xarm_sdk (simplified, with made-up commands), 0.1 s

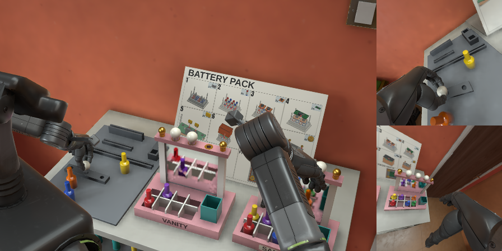R 458 -291 343, -1 0 -100, 96 -26 0, 96, tips 15 -12 123, 21 106 124, 4 106 125, -13 107 122, -28 104 102. L 404 385 61, 0 0 -100, -85 -53 0, 21, tips 15 -28 124, 23 -64 125, 6 -64 125, -10 -40 62, -21 -39 56. Camera -201 -626 1039, 59 55 -59, 68 -73 -1
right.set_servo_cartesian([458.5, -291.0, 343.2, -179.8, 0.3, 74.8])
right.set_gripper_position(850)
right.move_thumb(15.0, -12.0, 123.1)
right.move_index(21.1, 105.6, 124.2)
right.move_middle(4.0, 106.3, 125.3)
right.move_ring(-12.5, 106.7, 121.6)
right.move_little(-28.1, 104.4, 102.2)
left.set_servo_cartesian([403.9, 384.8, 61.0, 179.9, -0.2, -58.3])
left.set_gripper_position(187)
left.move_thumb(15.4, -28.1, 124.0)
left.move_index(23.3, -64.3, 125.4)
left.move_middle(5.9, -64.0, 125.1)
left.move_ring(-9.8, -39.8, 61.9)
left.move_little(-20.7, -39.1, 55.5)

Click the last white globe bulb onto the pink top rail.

right.set_servo_cartesian([458.4, -291.0, 343.3, -179.8, 0.2, 74.8])
left.set_servo_cartesian([408.2, 376.1, 100.0, 179.9, -0.2, -57.8])
left.set_gripper_position(53)
left.move_thumb(17.3, -47.7, 118.1)
left.move_index(21.9, -53.3, 122.5)
left.move_middle(6.0, -54.2, 121.3)
left.move_ring(-9.8, -39.8, 58.9)
left.move_little(-20.0, -39.1, 54.2)
